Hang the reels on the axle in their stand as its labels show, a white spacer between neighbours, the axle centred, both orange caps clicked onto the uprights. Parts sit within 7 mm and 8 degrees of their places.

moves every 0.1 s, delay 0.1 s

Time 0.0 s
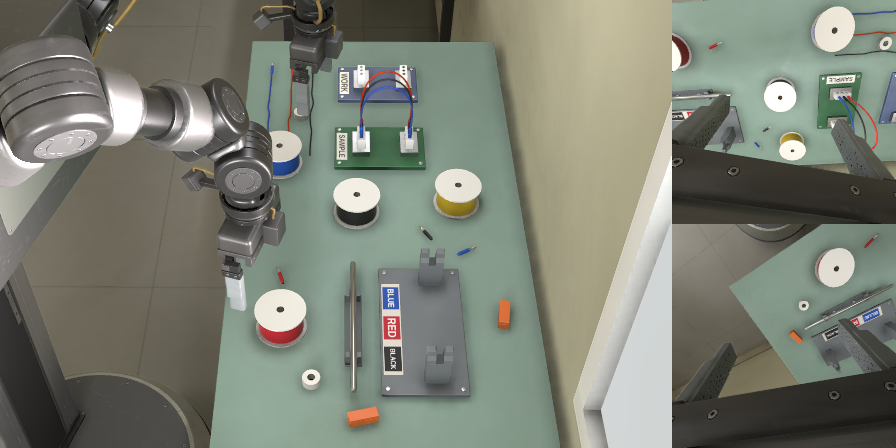C548 R470764465500600500530500595110e430656430 L490770571500600500530500595110e461671616

hold
R500497500 L500497500
R500491500e500491500 L500491500e500491500
R500482500e500482500 L500482500e500482500
R499475500e499476500 L499475500e499476500
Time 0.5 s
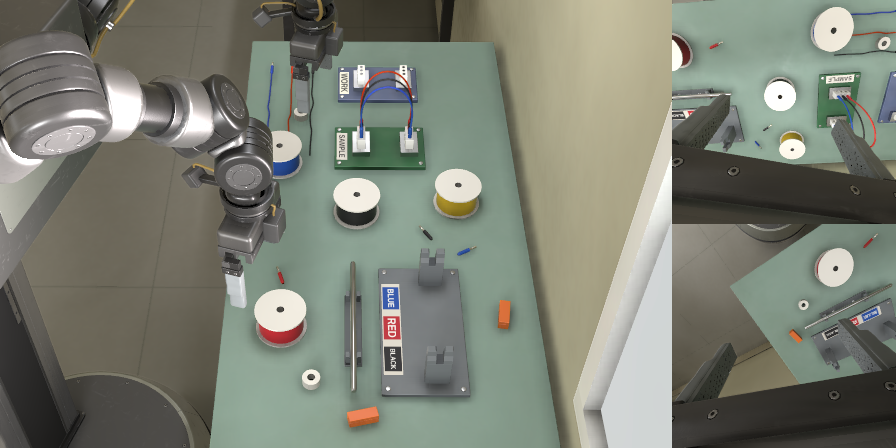C548 R471762465500600500530500595110e430654430 L490769571500600500530500595110e460669616

R499473500e498475499 L499473500e498475500
R499474500e498476499 L499474500e499476500
R500477499e500477500 L500476499e500477500
R500479499e501478500 L500479499e501478500
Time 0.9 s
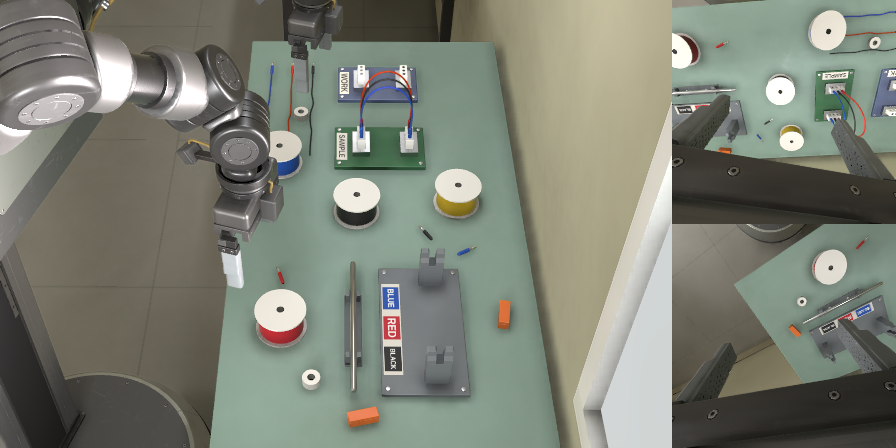C548 R470752465500600500530500595110e429645430 L490759571500600500530500595110e460660616

R500484500e503481501 L501484500e503480499
R500491500e503489501 L500491500e503488500
R500498500 L500497500
hold
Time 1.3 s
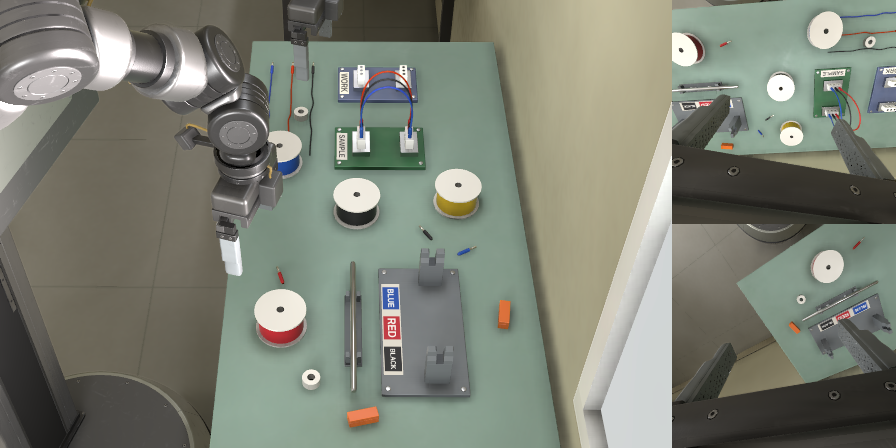C548 R470745465500600500530500595110e430637430 L490752571500600500530500595110e461652616

hold
hold
hold
R498501498503505501460
R498504496505510503460
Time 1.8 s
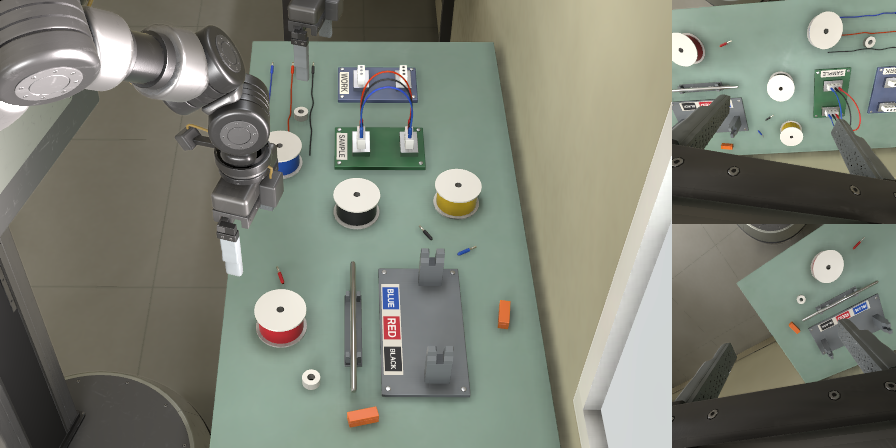C548 R470745465500600500530500595110e430637430 L490752571500600500530500595110e461652616

R497507494507514504460
R497508493509516504460
R496509493510517505460
R496509493510517505473e504519462
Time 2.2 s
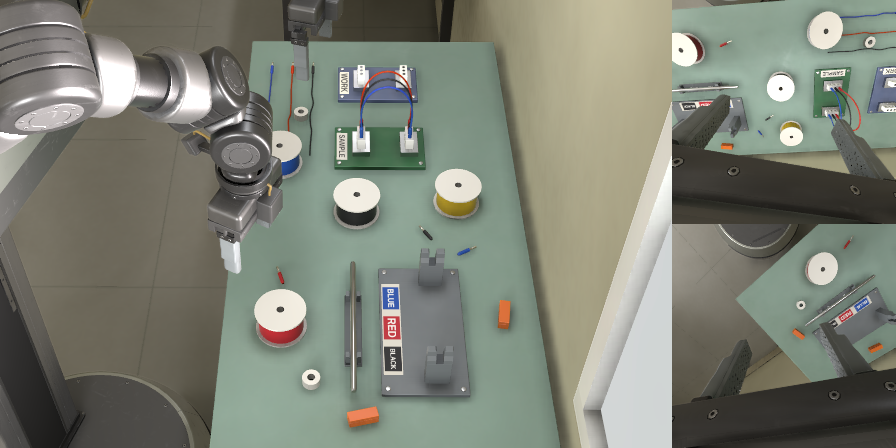C548 R470747463496600509546493588067e431641421 L490752571500600500530500595110e461652616

R497508494509517505500e503523460
R497507494509517505500
R497508493509517506500
R497508493510517506500
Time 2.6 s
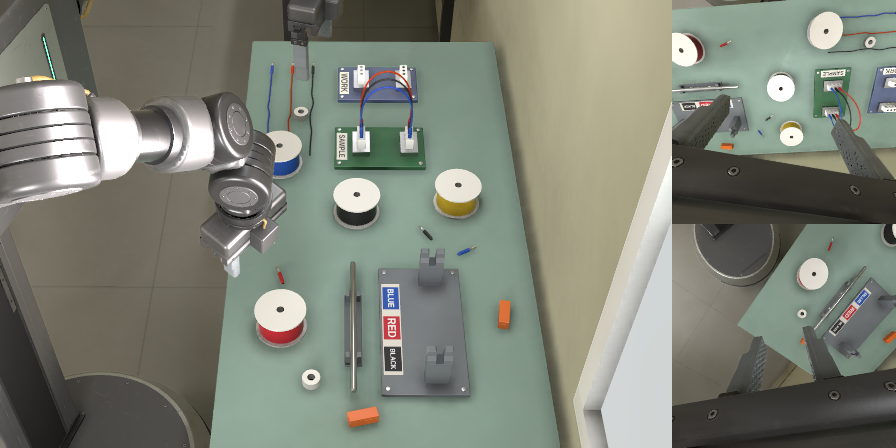C548 R468751460493597524567487573040e433649405 L490752571500600500530500595110e461652616

R497508494510517506500
R497508494510516506500
R497508494510516507500
R497508494510516508500
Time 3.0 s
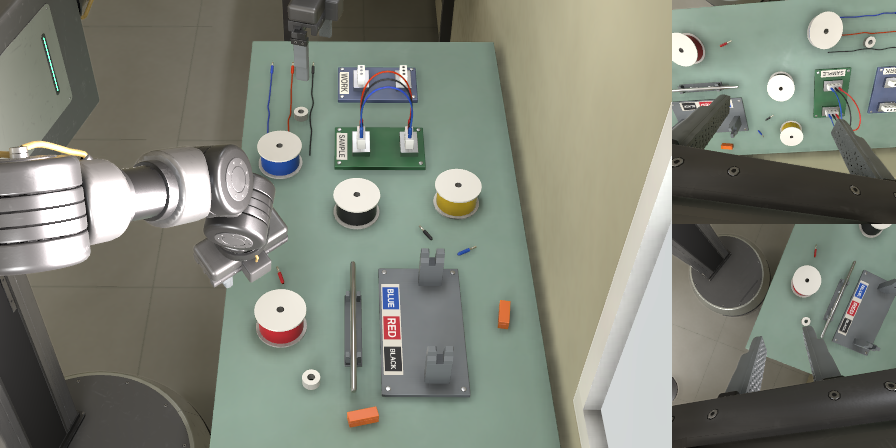C548 R467754458492593537581485556040e431658392 L490752571500600500530500595110e461652616

R497507494510516508500
R498507494510515508500
R498507494510515509500
R498508494510515509500
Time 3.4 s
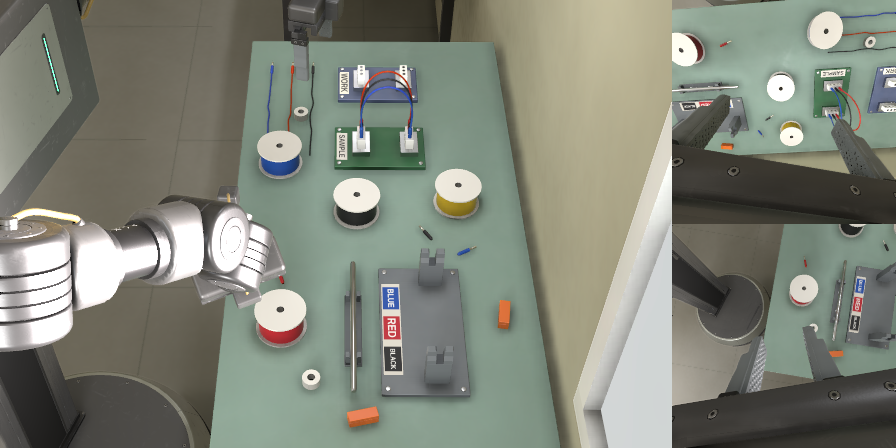C548 R466757455493585552594489532040e428667381 L490752571500600500530500595110e461652616

R497508494510515509500
R498508494510515510500
R498507494510514510500
R498507494510514511500
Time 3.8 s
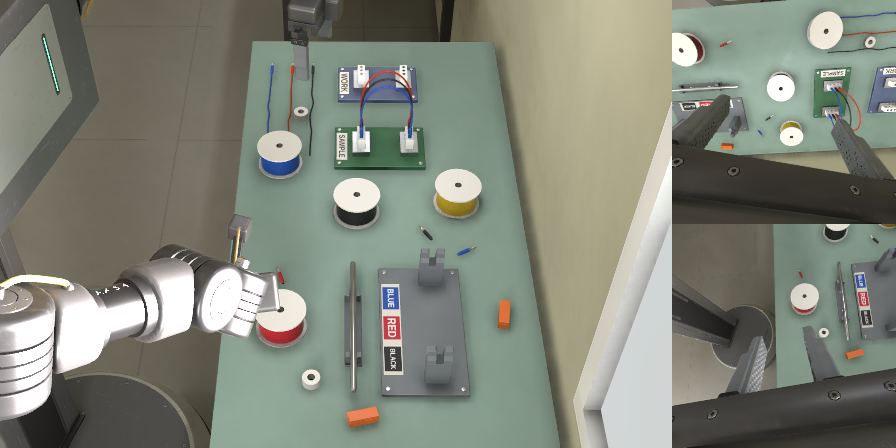C548 R465760453494576565599499510040e423678371 L490752571500600500530500595110e461652616

R498507494510514511500
R498507494510514512500e489521487
R498507494509513512500e489520488
R498507495509513512500
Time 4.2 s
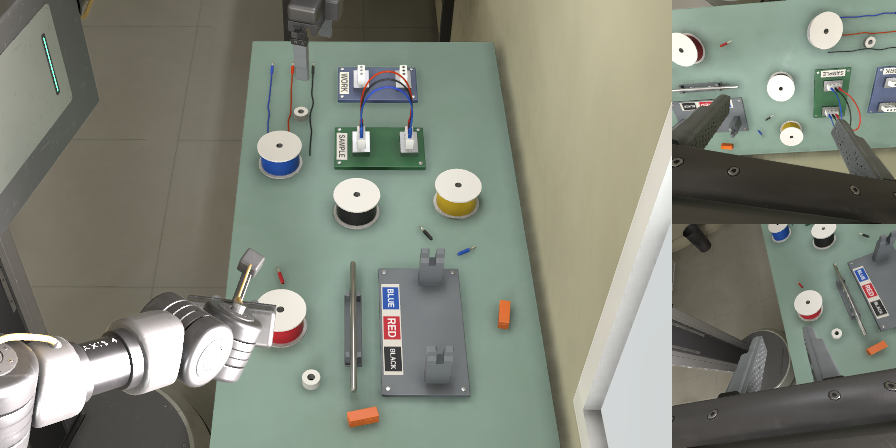C548 R465763451497565576599514492040e418687364 L490752571500600500530500595110e461652616

R498507495510512513500
R498507494510512513500
R499507494510512513500
R499507494510512513500
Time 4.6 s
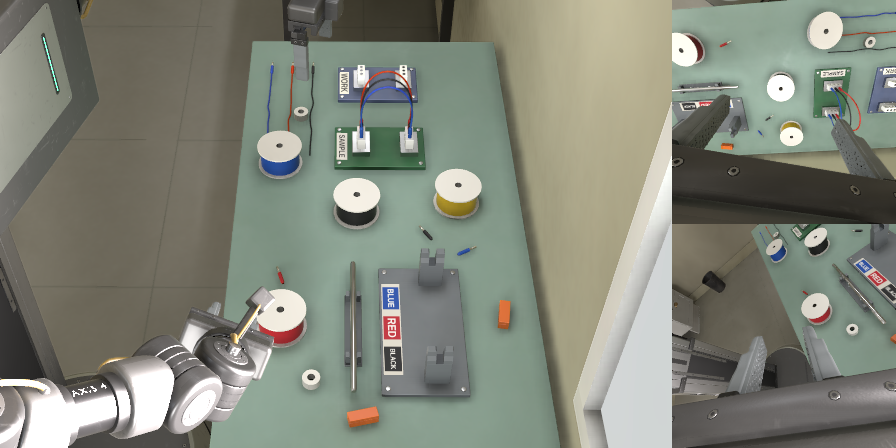C548 R464766449499556583593531480040e414696360 L490752571500600500530500595110e461652616

R499507494510511514500
R498507494510510514500
R498507495510510514500
R499507495510510515500
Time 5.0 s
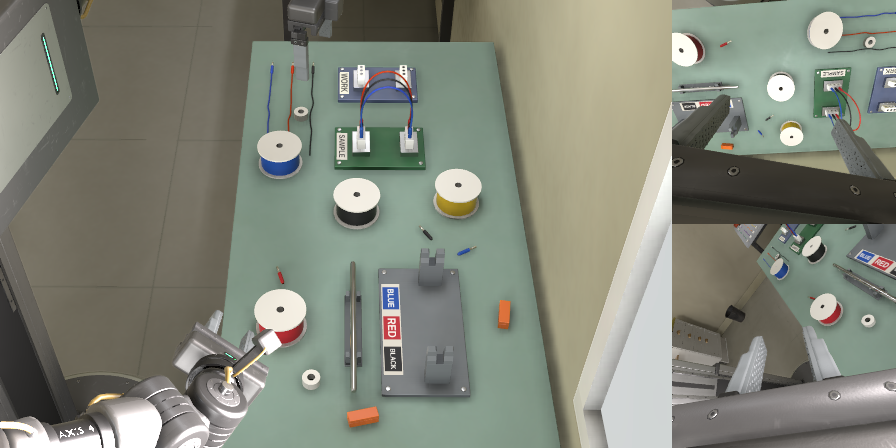C548 R463769446504543590579554471040e408706356 L490752571500600500530500595110e461652616

R499507495510510515500
R499507494511509515500
R499507494511509515500
R499506495511509515500
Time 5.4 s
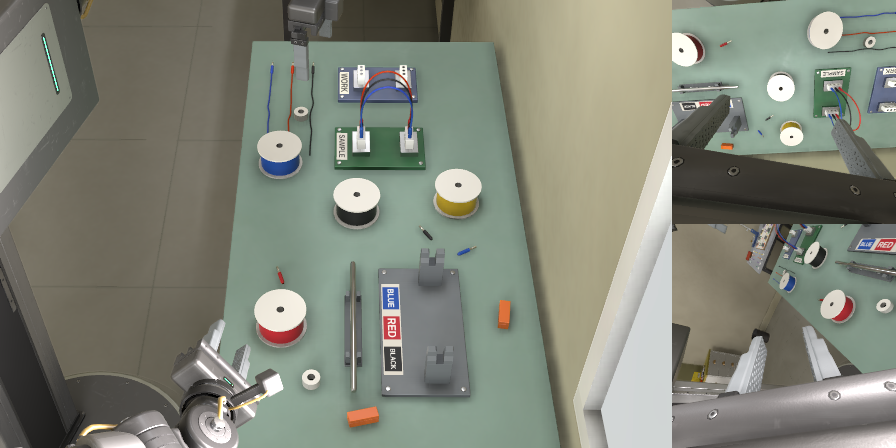C548 R463772444509531595562573470040e403714355 L490752571500600500530500595110e461652616

R499507495511509515500
R499506495511508514500
R500507494511507515500
R500506494511507515500e490518501
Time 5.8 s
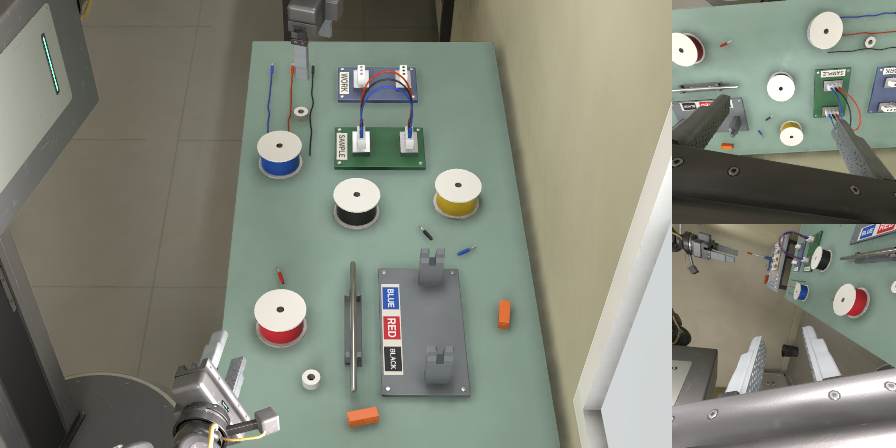C548 R463775442515519597542588477040e398723354 L490752571500600500530500595110e461652616

R500506495512507515500e489519501
R500506495512507514500e488520502
R499507495512507514500e486521502
R500506495512507514500
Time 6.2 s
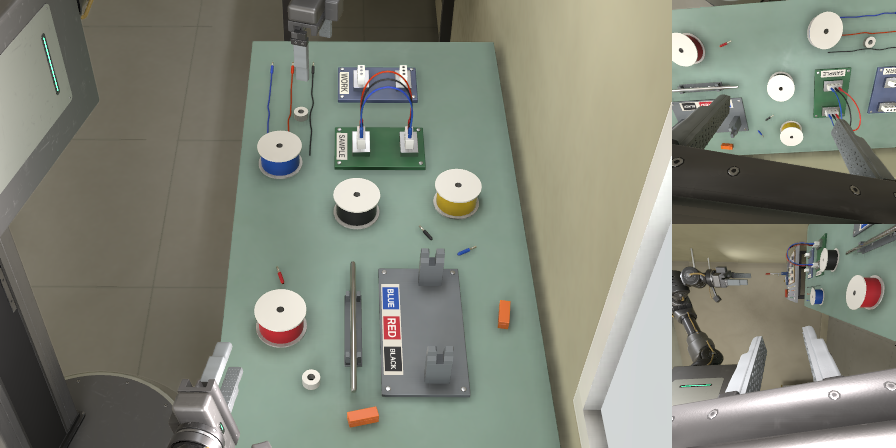C548 R463777439522507597520597489040e394731354 L490752571500600500530500595110e461652616

R500506496510506512500
R500504497508505509500
R500502498505503505500
hold
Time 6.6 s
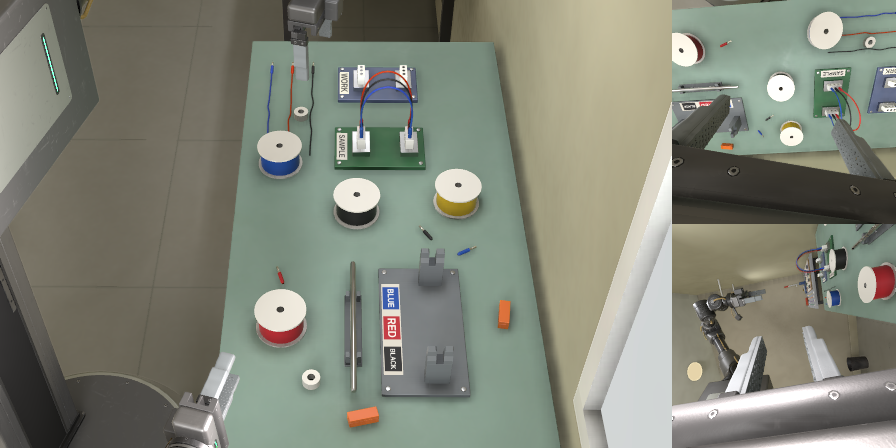C548 R463779438529497596503600502040e389738355 L490752571500600500530500595110e461652616

hold
R500500500
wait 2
L500500501
L500501502499500500500
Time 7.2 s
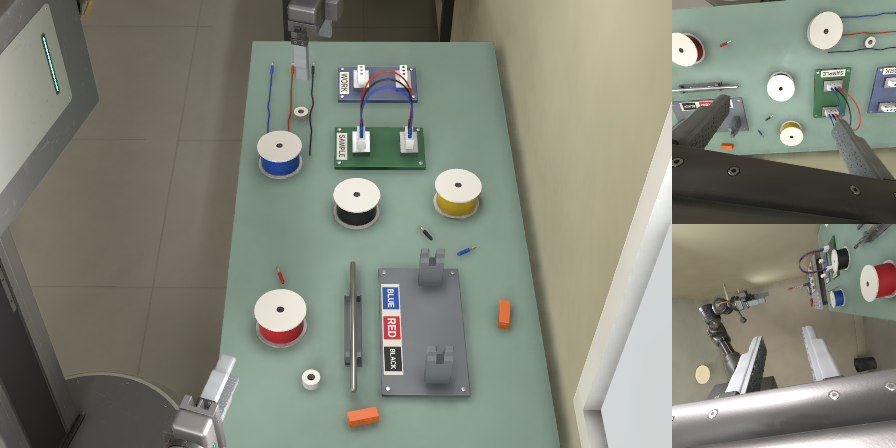C548 R463780437530496595501600504040e388739356 L490752571500600500530500595110e461652616

L501501503498500499500e495500505
L501502505497500499500e493499507
L501502506497500499500e492499508
L501503507496499498500e491501511
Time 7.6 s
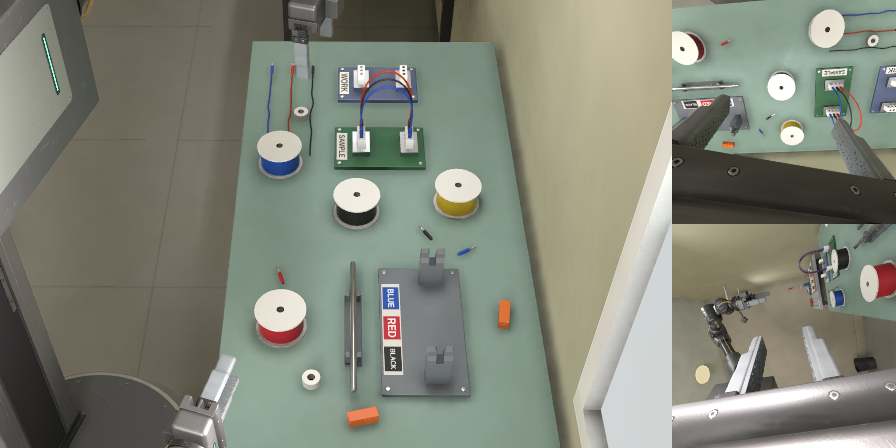C548 R463780437530496595501600504040e388739356 L491752572501600498530502595110e459652618

L502503508495499498500e488502513
L502504509494500498500e486502515
L502505509493500497500e485503516
L502506510493499496500e484504517
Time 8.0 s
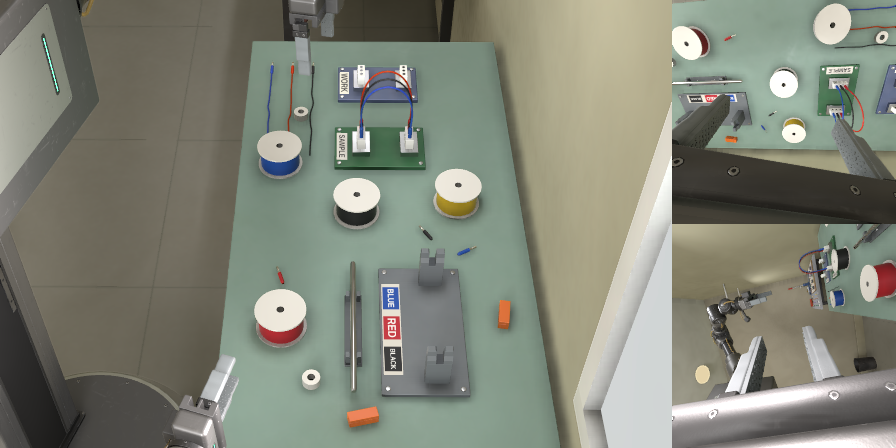C548 R463780437530496595501600504040e388739356 L491754575504599490530509595110e455653623

L501507510492499496500e483506519
L501508509491500495500e481509520
L502508508490500495500e480510521
L502509508489499494500e480513520
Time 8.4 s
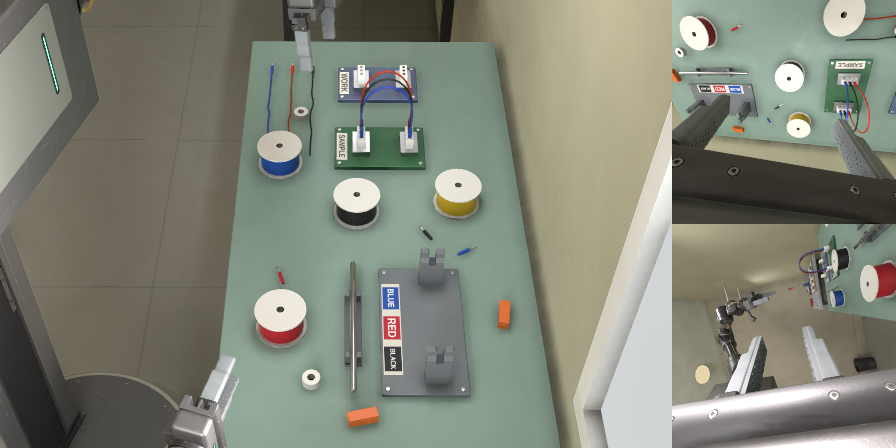C548 R463780437530496595501600504040e388739356 L492757579510597478530518594110e448655630

L502510507489499493500e479514521
L501512505488499492500e479518522
L502512503488499492500e480521521
L502512501488499491500e481523520
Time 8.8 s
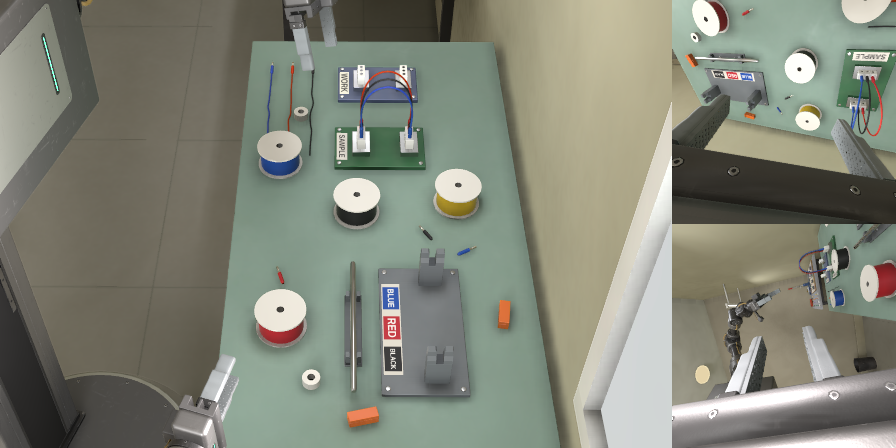C548 R463780437530496595501600504040e388739356 L493761581519591463531530590110e440661639

L502513499488499491500e482525519
L502514497487499490500
L502515495487498490500
L502514492488498489500e488531514
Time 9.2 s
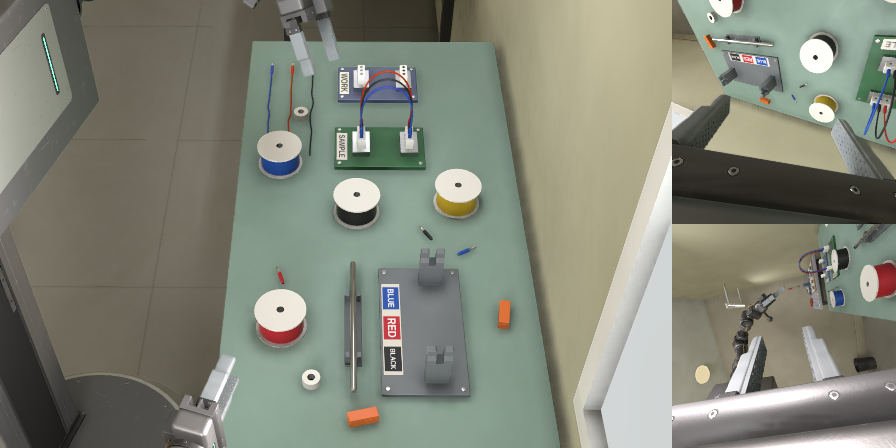C548 R463780437530496595501600504040e388739356 L494767581531580448535541584110e432671646

L503514490489498489500e488534514
L503514487489498489500e492536511
L502514485490498489500e497534507
L502513484491498489500e499534505
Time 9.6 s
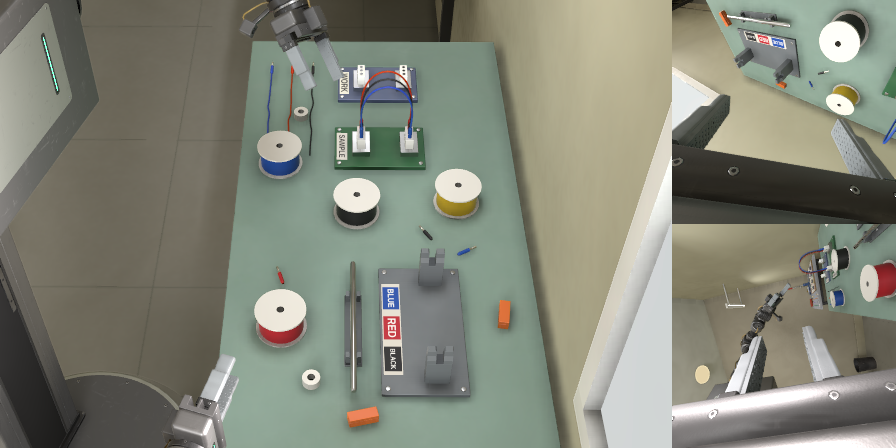C548 R463780437530496595501600504040e388739356 L495772577544565438539548578110e428685651

L502513483491498489500e502534503
L502512482492497489500e506532501
Re501500500 L501512481494497490500e508532498
L501511480495498490500
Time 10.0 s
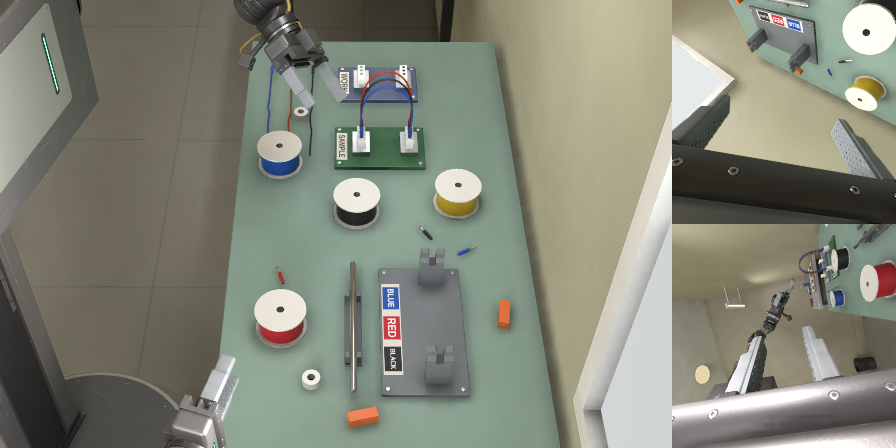C548 R463780437530496595501600504040e388739356 L496777570555550433545551574110e429698653

L490512468498508489500
L474504443499527486500
L472493421496540487500
L485501421498537494500e540534477
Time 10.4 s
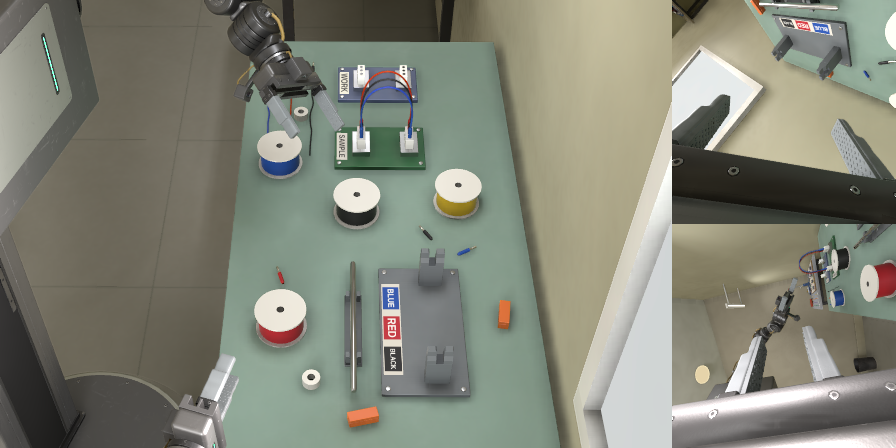C548 R463780438530496595501600504040e389739356 L492781556551540424562545565110e435710650

L498519432506528501500e549535467
L506530442512522502500e553528461
L507529450515518501500e551520458
L507523454516517499500
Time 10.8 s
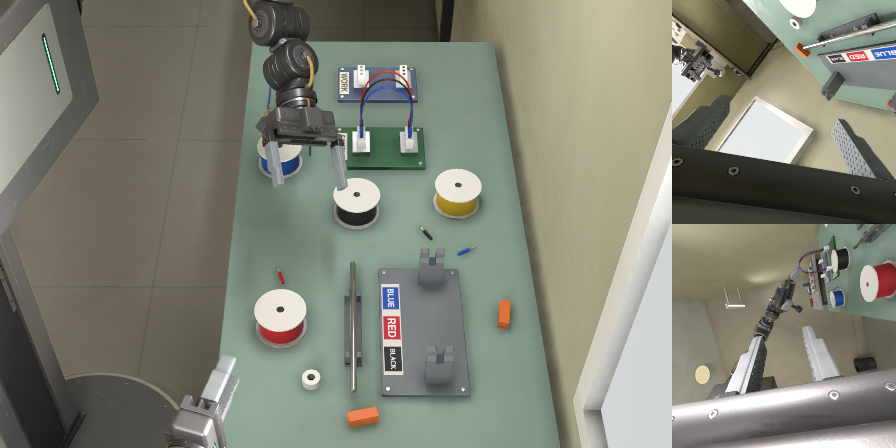C548 R463780437530496595501600504040e389739356 L489786528516542411584541535110e452724639

L508517460517516498500
L509512464518516497500
L511507469518514495500
L512503474517513494500
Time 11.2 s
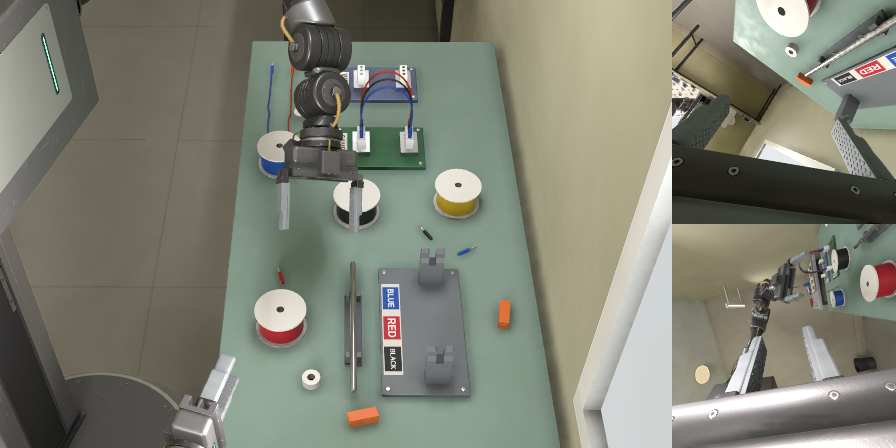C548 R463780437530496595501600504040e389739356 L493794510496564423593530521110e471727620

L512499479517511493500
L513496482516510493500
L513493485515509493500
L513492488514508493500e519483461
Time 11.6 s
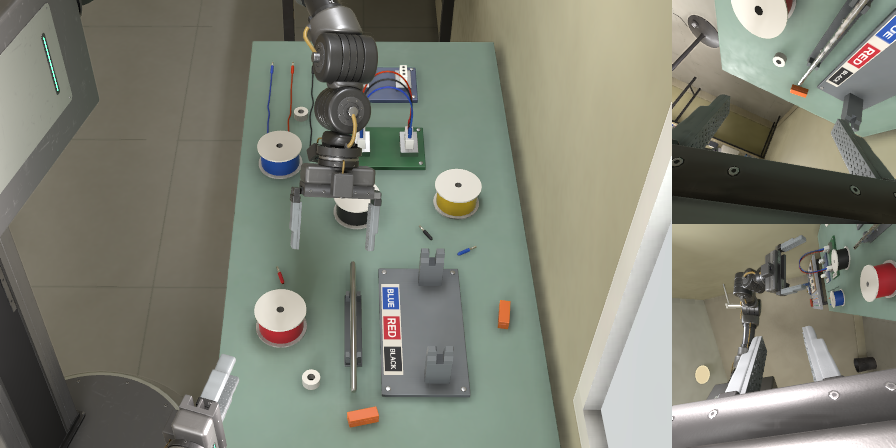C548 R463780437530496595501600504040e389739356 L497794502493578438597519512110e484721602

L513490490513507493500e515482466
L511489493512506493500e512484469
L510489495511505494500
L509490496509504495500
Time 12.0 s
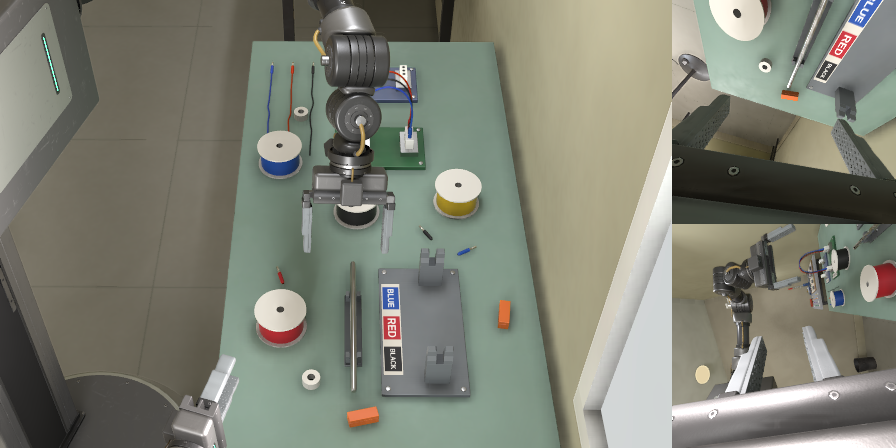C548 R463780437530496595501600504040e389739356 L503789498496590456600507504110e491714588

L508491497507503495500
L506492497505502496500
L504495498504502497500
L502498500
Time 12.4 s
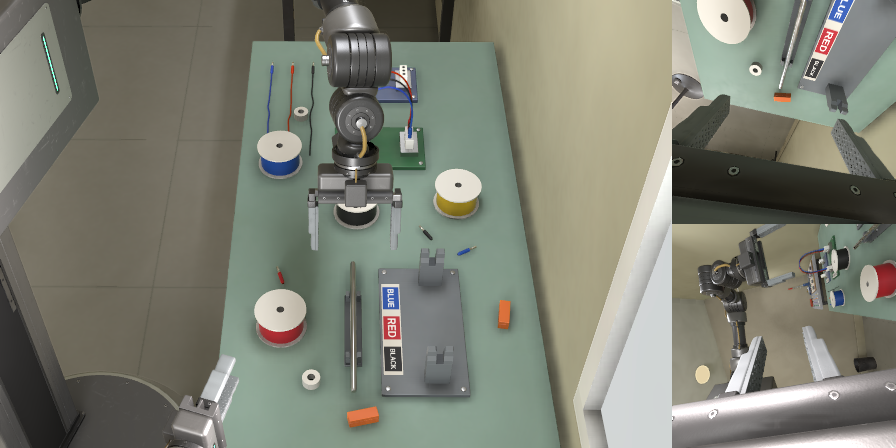C548 R463780437530496595501600504040e389739356 L506786496500593464600501500110e493709580

L500499500
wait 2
L500502500500500500460
R500500499 L500515500500500500460
L500530500500500500460
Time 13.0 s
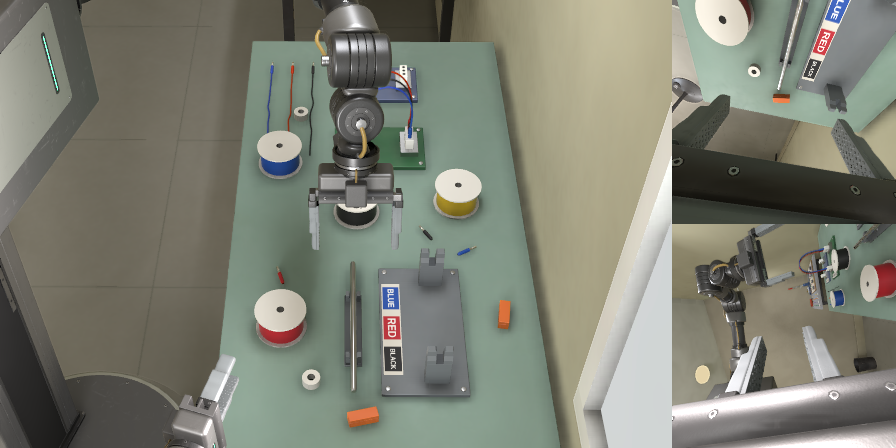C548 R463780437530496595501600504040e389739356 L506786496500594465600500499110e494708578

R500500499 L500545500500500500460
L500553500500500500460
L500557501500500500466
L500558500
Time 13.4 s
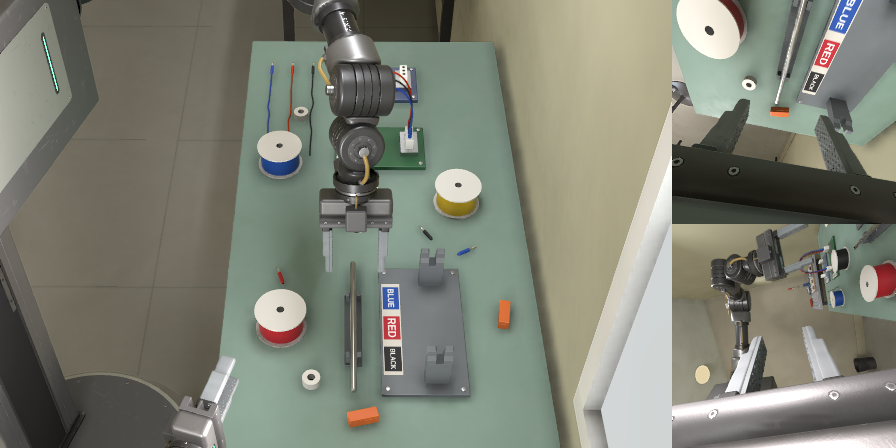C548 R463780437530496595501600504040e388739356 L506802496500594466600500499064e493718577

L500558500
L499556500500501499500
L499549500e493526487
L500540500
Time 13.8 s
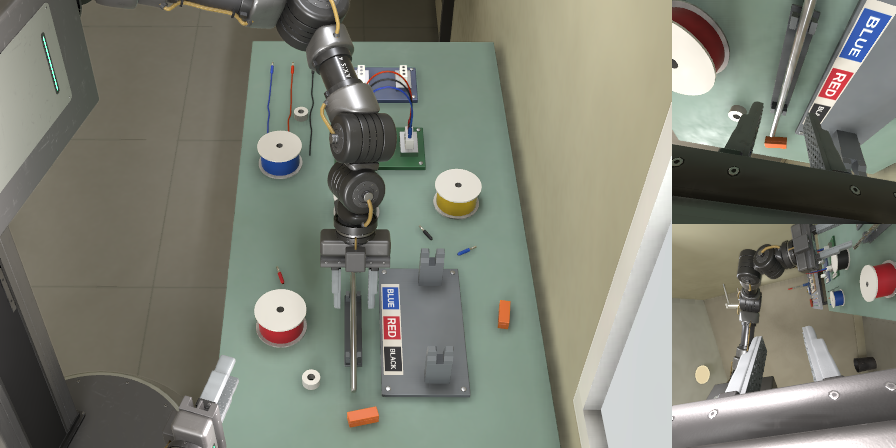C548 R463780437530496595501600504040e388739356 L506825496499594466600500499044e489733572

L500529500
L500521501
L500511501
hold
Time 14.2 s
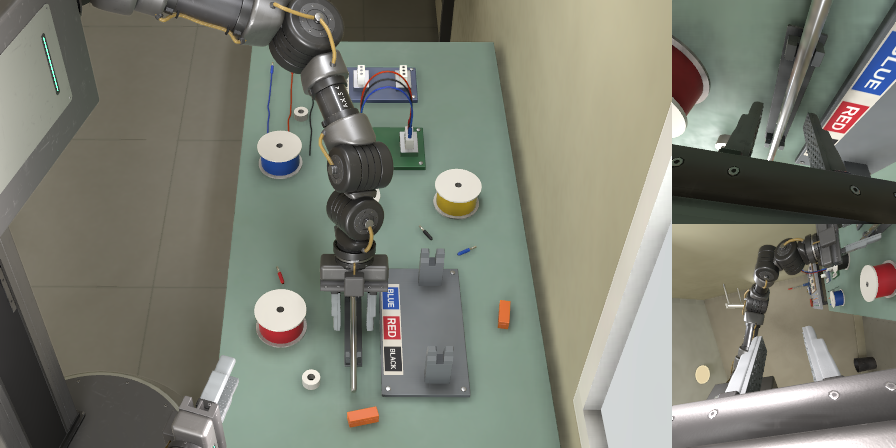C548 R463780437530496595501600504040e388739356 L506838496499594466600500498044e487740569

hold
L499500500500500500460
L500500500500500500460
L500500500500500500460
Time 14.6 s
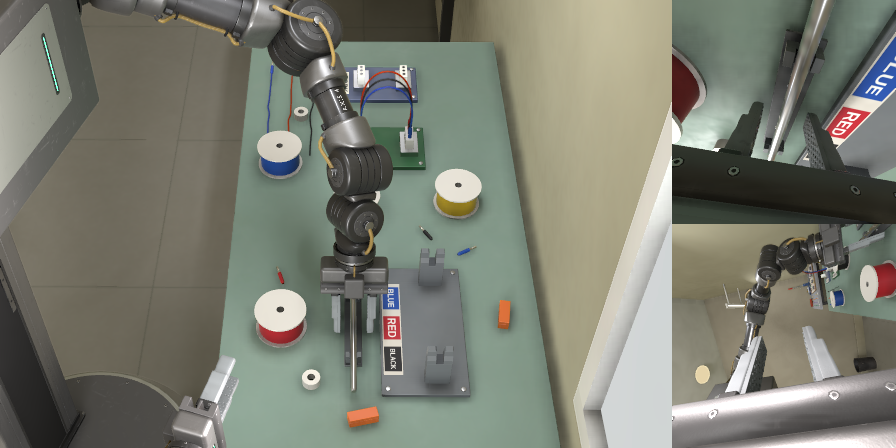C548 R463780437530496595501600504040e388739356 L506839496500594466600500498040e487741568

hold
hold
hold
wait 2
L499484500
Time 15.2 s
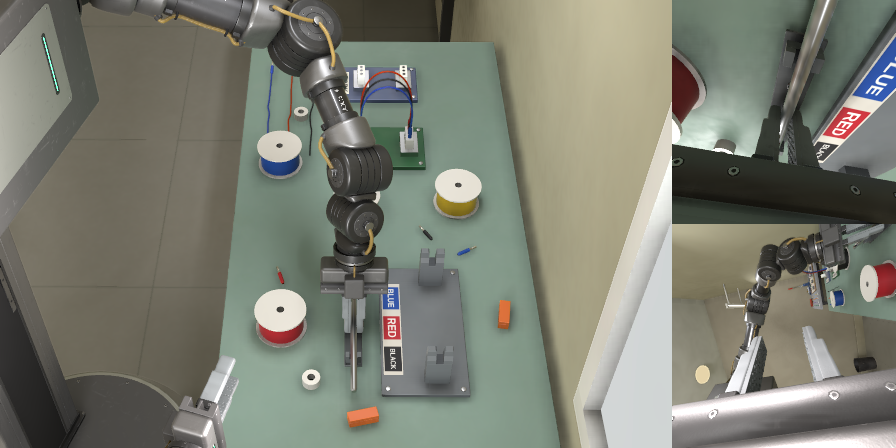C548 R463780437530496595501600504040e388739356 L506839496500594466600500498009e487741568

L498468499
L494453495500502500500
L486448490501505501500
L481445486501507500500e511467498
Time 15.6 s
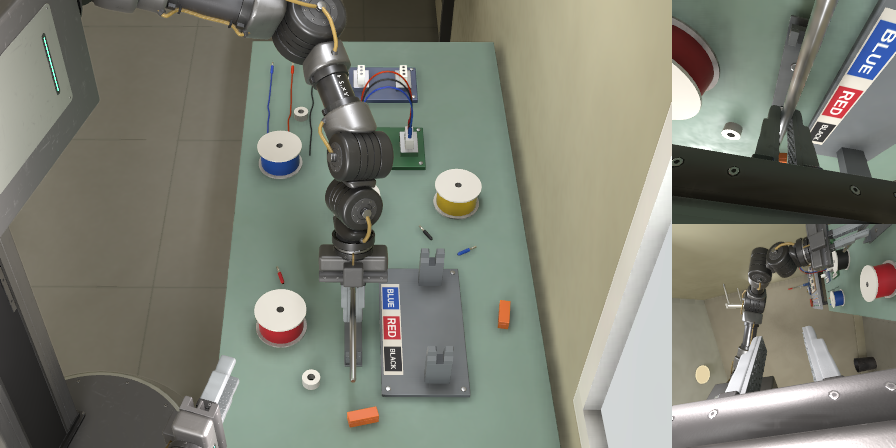C548 R463780437530496595501600504040e388739356 L506832496500594466600499498009e489735571

L479446484501508500500e510467495
L477448484501508500500e509468491
L475449483501508501500e508468487
L471452481501508500500
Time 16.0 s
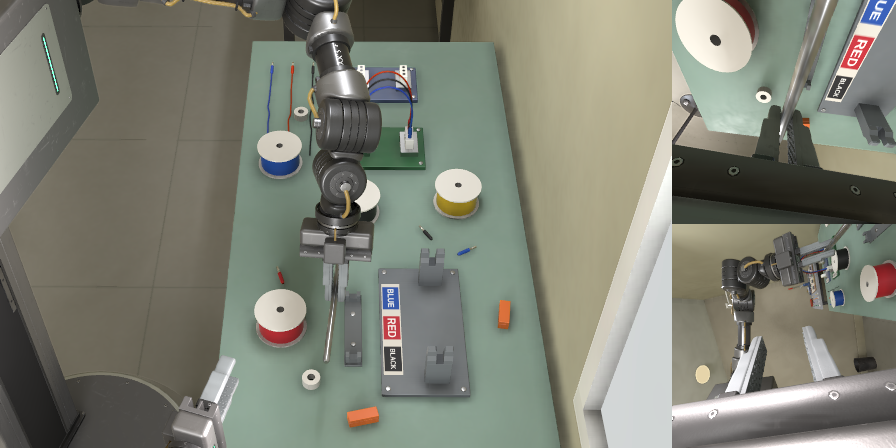C548 R463780437530496595501600504040e388739356 L498810490497594467599499489009e492723570

L468455478501508500500
L465459475501508500500
L464463474501508500500
L468472477501507500500
